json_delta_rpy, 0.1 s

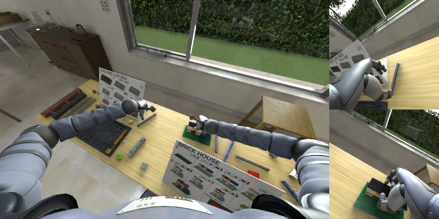R 523 -208 84, 7 25 -97, 92 -38 -3, 17, tips 17 25 106, 17 68 107, 6 45 62, -10 43 56, -22 42 51. L 563 132 168, 0 0 -100, -99 11 0, 54, tips 15 -12 124, 24 -81 126, 6 -81 125, -10 -40 66, -21 -39 60. Base. Head 0 52. Camera 126 0 765, 62 0 -78, 0 -100 0

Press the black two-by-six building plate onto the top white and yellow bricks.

{"right": {"position": {"x": -0.4, "y": 0.3, "z": 1.5}, "rotation": {"roll": -0.2, "pitch": 0.1, "yaw": 0.0}, "grip": 0.24, "thumb": {"thumb_x": -0.5, "thumb_y": -2.0, "thumb_z": -0.1}, "index": {"index_x": -0.5, "index_y": 2.4, "index_z": 0.0}, "middle": {"middle_x": 0.0, "middle_y": -0.5, "middle_z": 1.0}, "ring": {"ring_x": 0.0, "ring_y": -0.6, "ring_z": 1.1}}, "left": {"grip": 0.57}}
